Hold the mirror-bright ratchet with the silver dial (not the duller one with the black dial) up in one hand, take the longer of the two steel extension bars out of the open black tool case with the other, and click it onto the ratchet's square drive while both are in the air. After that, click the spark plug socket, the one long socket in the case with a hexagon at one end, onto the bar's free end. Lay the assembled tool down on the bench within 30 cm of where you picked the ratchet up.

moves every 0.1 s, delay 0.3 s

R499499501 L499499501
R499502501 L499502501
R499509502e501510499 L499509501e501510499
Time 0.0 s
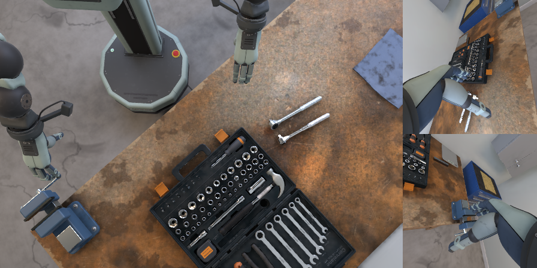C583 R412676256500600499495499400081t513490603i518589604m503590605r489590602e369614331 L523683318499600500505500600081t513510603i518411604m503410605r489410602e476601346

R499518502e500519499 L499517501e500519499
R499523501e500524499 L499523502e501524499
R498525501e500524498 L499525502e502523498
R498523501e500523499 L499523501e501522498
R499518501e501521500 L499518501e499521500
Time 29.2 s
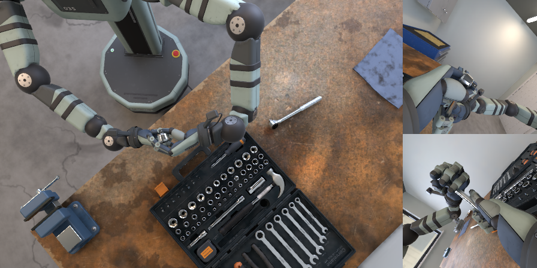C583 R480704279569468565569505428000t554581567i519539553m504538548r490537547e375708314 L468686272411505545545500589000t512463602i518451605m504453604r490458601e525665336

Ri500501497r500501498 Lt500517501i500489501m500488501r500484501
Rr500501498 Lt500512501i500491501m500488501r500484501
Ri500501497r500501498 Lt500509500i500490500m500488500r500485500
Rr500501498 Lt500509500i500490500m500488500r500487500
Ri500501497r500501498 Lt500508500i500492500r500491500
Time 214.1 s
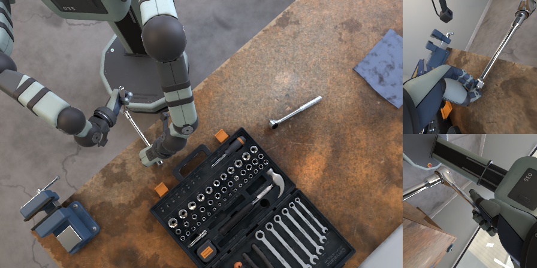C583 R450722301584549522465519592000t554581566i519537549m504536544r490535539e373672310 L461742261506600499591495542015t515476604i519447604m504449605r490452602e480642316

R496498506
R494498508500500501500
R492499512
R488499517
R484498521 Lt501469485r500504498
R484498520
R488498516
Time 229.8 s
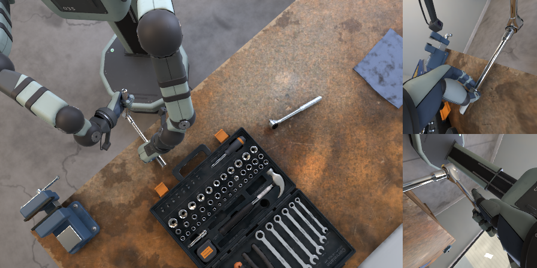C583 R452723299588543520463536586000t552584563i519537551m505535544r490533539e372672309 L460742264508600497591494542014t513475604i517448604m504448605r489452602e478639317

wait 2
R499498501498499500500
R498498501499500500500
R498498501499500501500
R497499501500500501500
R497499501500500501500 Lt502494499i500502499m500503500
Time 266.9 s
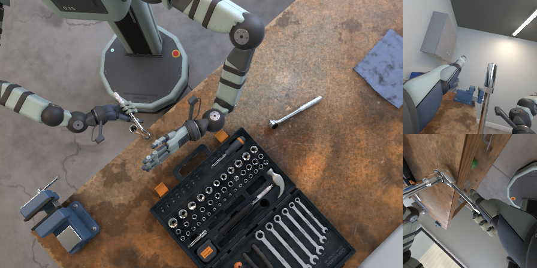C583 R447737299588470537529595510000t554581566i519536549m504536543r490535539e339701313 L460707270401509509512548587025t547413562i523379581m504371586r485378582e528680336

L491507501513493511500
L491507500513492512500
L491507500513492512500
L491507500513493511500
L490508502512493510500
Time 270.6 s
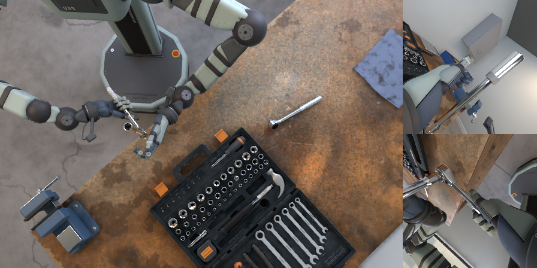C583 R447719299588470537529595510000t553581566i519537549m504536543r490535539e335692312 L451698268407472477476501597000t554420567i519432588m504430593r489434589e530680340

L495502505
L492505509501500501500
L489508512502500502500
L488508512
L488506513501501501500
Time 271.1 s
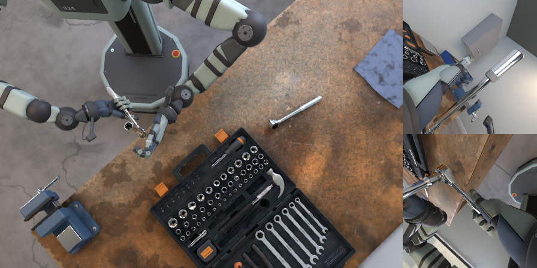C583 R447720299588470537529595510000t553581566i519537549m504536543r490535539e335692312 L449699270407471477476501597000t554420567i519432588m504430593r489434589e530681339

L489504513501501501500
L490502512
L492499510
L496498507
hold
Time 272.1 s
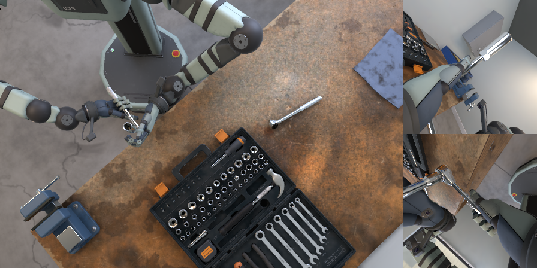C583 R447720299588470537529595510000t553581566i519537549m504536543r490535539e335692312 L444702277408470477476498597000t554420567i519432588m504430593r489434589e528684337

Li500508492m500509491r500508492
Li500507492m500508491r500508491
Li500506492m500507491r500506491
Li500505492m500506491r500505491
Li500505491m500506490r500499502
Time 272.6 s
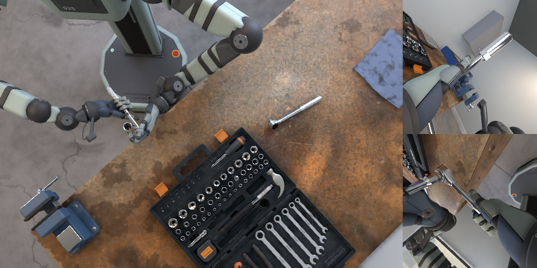C583 R447719299588470537529595510000t553581566i519537549m504536543r490535539e336692312 L444702277408470477476498597000t554420567i519449575m504448579r490452576e528684337

Li500505491m500505490
Li500505491m500505489
Li500502498m500501498r500500499
Lt499500500m500500499
R499498501 Lt498499500i500500499m500500499r500502498
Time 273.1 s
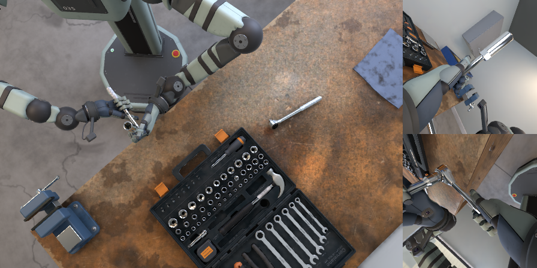C583 R447719299588470537529595510000t553581566i519537549m504536543r490535539e335692312 L444702277408470477476498597000t554420567i519457562m504457564r489453574e528684337

Lt497498500m500500498r500502497
Lt496498499m500500497r500502497
Lt496498499i500500497m500500497r500502496
Lm500500497r500502496
Lt497499499i500500497m500500496
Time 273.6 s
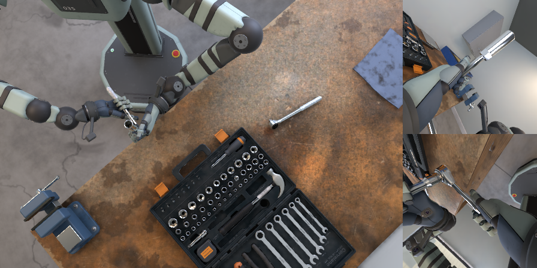C583 R447720299588470537529595509000t553581566i519537549m504536543r490535539e335692312 L444702277407470477477498597000t551418567i519457560m504458561r490455570e528684337

Li500500497r500501497
Lt498499500i500500497m500500497r500501497
Lt498499500i500500497m500500497r500501497
Li500500497m500500497r500501497
Lt499500500m500499497r500501497
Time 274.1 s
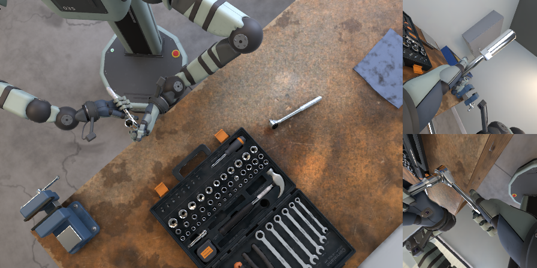C583 R447720299588470537529595509000t553581566i519537549m504536543r490535539e335692312 L444702277407470477477498597000t547416565i519457557m504457556r490457565e528684337

Li501500497m500499497r500501497
Lm500499497r500501497
Li500500497m500499497r500501497
Lm500499497r500500497
Li500499497m500499497r500500497
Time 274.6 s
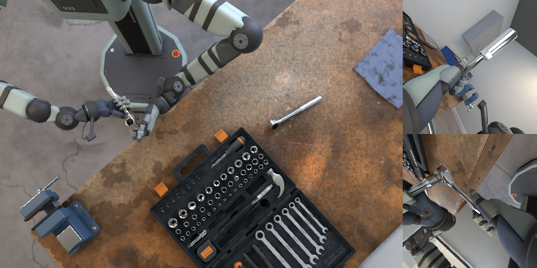C583 R447720300588470537529595509000t553581566i519537549m504536543r490535539e335692312 L444702277407470477477498597000t545416565i519458554m504458553r490459561e528684337

Lm500499497r500500497
Li500499497m500499497r500500497
L498500502m500499497r500500497
Li500499497m500499497r500500497
L498500501m500499497r500500497
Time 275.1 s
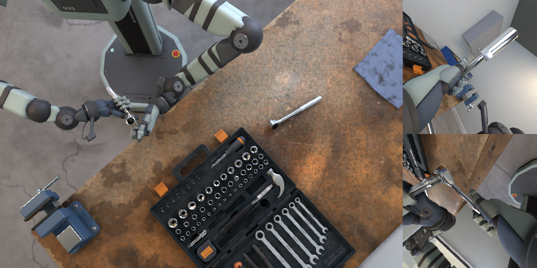C583 R447720300588470537529595509000t553581566i519537549m504536543r490535539e335692312 L444702277407470477477498597000t545416565i519458552m504460551r490459556e528684337

L499500500i500499497m500499497
R499498500500500500500i500501497m500502498r500502498 L499500500m500499497r500500497
Ri500500506m500499509r500498508 Lt501500500m500499497
Ri499508526m500505530r501502529 Lt503501501i501499497m500499497
Ri500526536m500527547r500521545 Lt504502501m500499497r500499497
R500499502i499531530m500533539r499534540 Lt505502501m500499497
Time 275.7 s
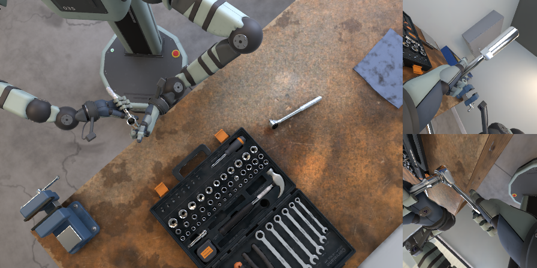C583 R447720299588470536529595510000t553581566i519536549m504536543r490534539e335692312 L444702276407470477477498597000t545416565i519460550m504461549r490460552e528684336

Rt501499501i499524514m500527520r498537523 L499498501t504502501i500499497m500499497r500499497
Ri502512504m500513506r499527508
Rm500508502r499511502 Lt498499500r500499497
Rr500498499 Lt496499499m500498498r500499497
Rr500493499
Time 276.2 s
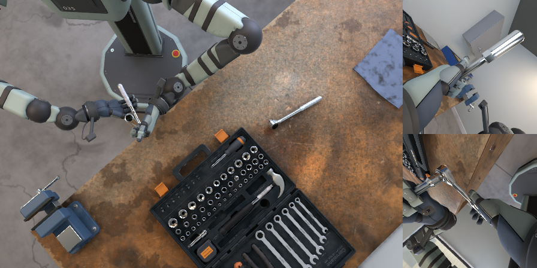C583 R447719299588470537529595510000t554580567i518564587m504563592r489562588e335692312 L444702276408470477476497597000t551418566i519461548m504462546r490461550e528684336

Rr500494499 Lr500499497
hold
hold
Lr499499497
hold
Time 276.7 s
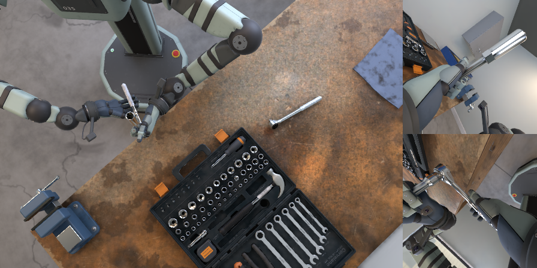C583 R447719299588470537529595510000t554580567i520568589m504570594r489567589e335692312 L444702276408469477476498597000t547417566i519462546m504462545r490462548e528684336

hold
Lr500499497
hold
hold
Lr500499497
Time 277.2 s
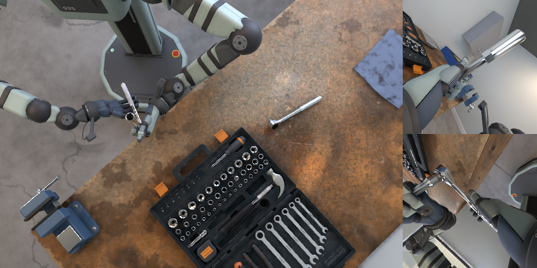C583 R447720299588470537529595510000t554580567i520568589m504571594r489566589e335692312 L444702276408469477476498597000t547417565i519462546m504462545r489463546e528684336

hold
hold
Lr500499497
hold
hold
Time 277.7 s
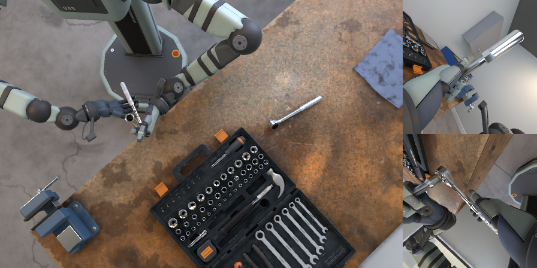C583 R447720299588470537529595510000t554580567i520568589m504571594r489566589e335692312 L444702276408469477476498597000t547417565i519462546m504463544r490463544e528684336

hold
Lr500499497
L498498501
hold
hold
L499498502
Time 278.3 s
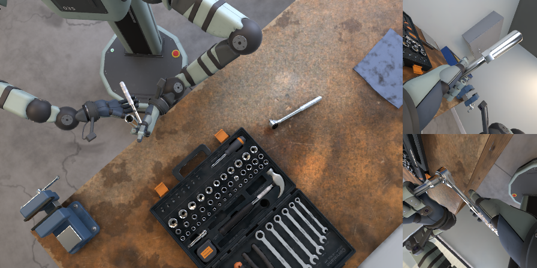C583 R447720299588470537529595510000t554580567i520568589m504571594r489566589e335692312 L444702276408469477476498597000t547417565i519462546m504463544r490464542e528684336

Lr500499498
L499497502
L499489501
L500480501r500498498
L504470504501500498500
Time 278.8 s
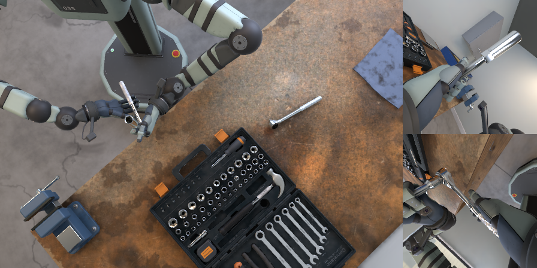C583 R447720299588470537529595510000t554580567i520568589m504571594r489566589e335692312 L444702276408469477476498597000t547417565i519462546m504463544r490464542e528684336

R498499501 L511466506502500496500
R495501500 L524477511503500493500
R491503498 L536494515504500490500r499499498
R486506496 L544504518505501489500e514544586
R480509494 L551507520506501487500e501547583
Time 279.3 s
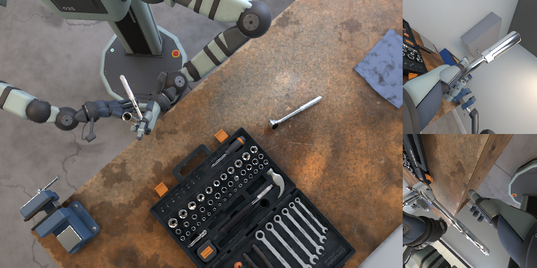C583 R447720299588470537529595510000t554580567i520568589m504571594r489566589e335692312 L447690277407473477476498597000t547417565i519462546m504463544r490464541e533679345

R476511491 L556510521507500485500t499499500r500498498e492534570
R474512490 L557510522507500485500
R476511491 L556510522507501485500
R481509494 L555512521507501484500
R488505497 L554514521507502483500r500498498
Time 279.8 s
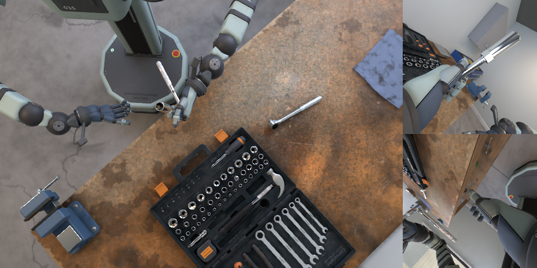C583 R437725295588470537529595510000t554580567i520568589m504571594r489566589e330693315 L475695288403497476476494597000t547417565i519462546m504463544r489464541e536699392

L553516521508502482500
L549519520508502481500
L546522519508502480500
L544524518508502479500t499500500
L542524517508502479500
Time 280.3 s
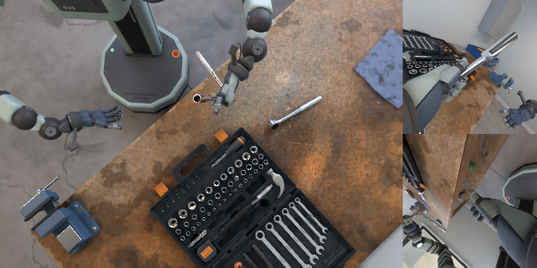C583 R432728293588470537529595510000t554580567i520568589m504571594r489566589e328693316 L503705298406528479476489596000t546416565i519462547m504463544r489464541e534694403

L541525516508503479500
L540526516509503479500
L538525515509502479500t502501500
R499499501 L534523514508501480500t504502501
L529522513507501481500t506502502
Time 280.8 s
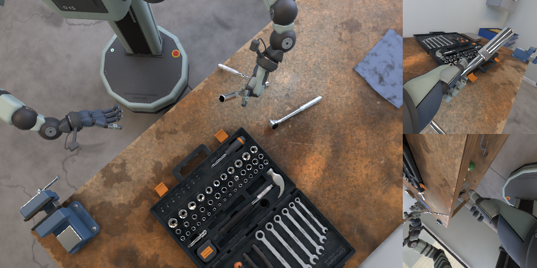C583 R432728293588470537529595510000t554580567i520568589m504571594r489566589e327693316 L527720307421561489474484595000t545416565i519462547m504463544r490464540e535683402

L524520511506502483500t508503502
L521519510506502484500
L519518509506501484500
L518518509506501484500
L518517508506501484500
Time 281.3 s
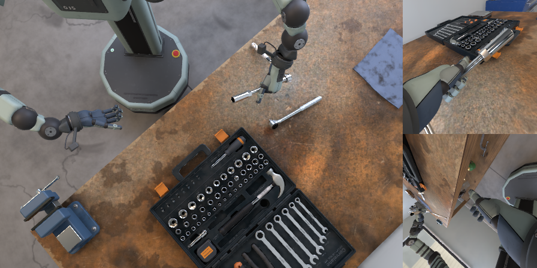C583 R432727293588470537529595510000t554580567i520568589m504571594r489566589e327693316 L543734313444583499471481594000t553419567i519462547m504463544r490464540e536678399

L516515508505501486500
L511511506504501489500
L506506504503500493500
L502501502
hold
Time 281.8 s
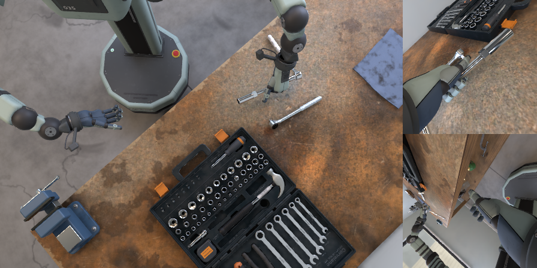C583 R432728293588470537529595510000t554580567i520568589m504571594r489566589e327693316 L553743317465593508468480592000t554419567i519462547m504463544r490464540e536676397

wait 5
R499499500 L500498501499500499500
hold
hold
hold
L499498500499500497500
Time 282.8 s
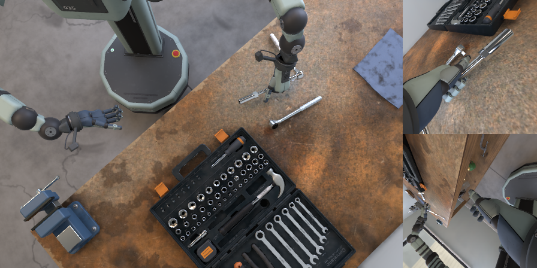C583 R432727292588470537529595510000t554580567i520568589m504571594r489566589e328693316 L554744317468594509467480592000t554419567i519462547m504463544r490464540e536676397

L500498500497500495500
L501498500496499492500
L503499500495499490500
L503500500494499489500
L503501500494499489500i500499497m500498498r500499498
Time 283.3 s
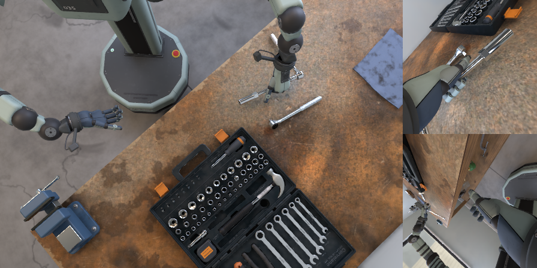C583 R432727292588470537529595510000t554580567i520568589m504571594r489566589e328693316 L554745317474596506465485592000t554419567i519462547m504463544r490464540e536676399

L503500500494498489500i500501506m500502508r500502508
L503500500494498489500i499495526m500496530r501498529
L502500500494499489500i500477538m500473547r500478545
L502500500494499489500i501468533m499465539r499465539
L501499500495499491500i502469517m500470520r498462522
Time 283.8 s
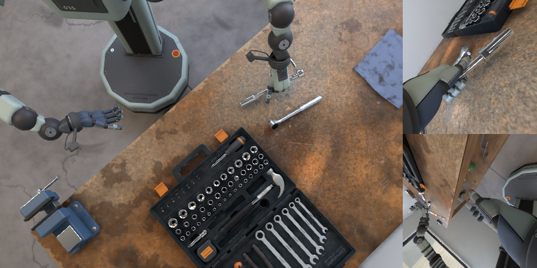C583 R432727292588470537529595510000t554580567i520568589m504571594r489566589e328693316 L557746316492600495461502592000t554419567i518464555m505466554r490467550e533677405

L501498500496499493500i500484505r498473506
Lm500494501r499484500
Lr500494499
Li500502499r500507499
Li500503499r501511499
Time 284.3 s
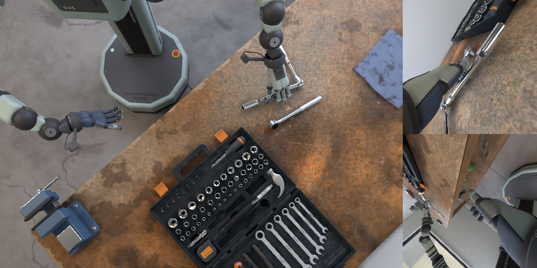C583 R432727292588470537529595510000t554580567i520568589m504571594r489566589e328693316 L558746315506599487461514591000t554419567i519429589m504431593r488424590e532678409

Lr500510499
hold
hold
Lr500501500
hold
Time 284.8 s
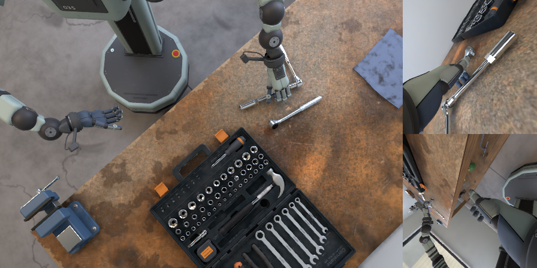C583 R432727293588470537529595510000t554580567i520568589m504571594r489566589e328693315 L558746315506599487461514591000t554419567i519432588m504429593r488433589e532678409

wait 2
L501495496r501501500
L503489492
L502477493
L500465497
L499455502
L497450505
